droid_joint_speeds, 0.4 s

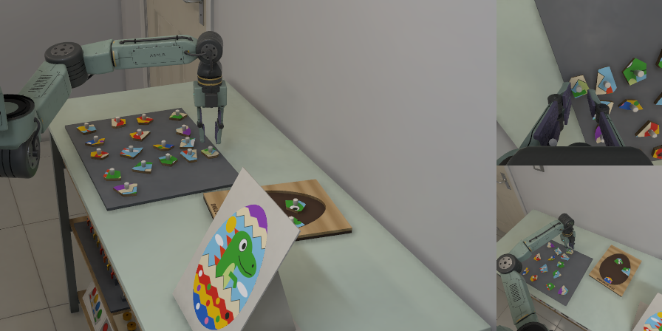R joints -64 100 85 85 -100 -96 83, 758 195 889, 0 0 -100, -96 27 0, 28. Torso joints 610. Base. Camera 126 -1505 1766, 35 81 -47, 92 -39 2

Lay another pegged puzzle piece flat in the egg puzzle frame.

[0.00, -0.01, 0.01, 0.01, 0.01, 0.01, -0.02, 0.76, 0.000, 0.000, 0.000, 0.000]
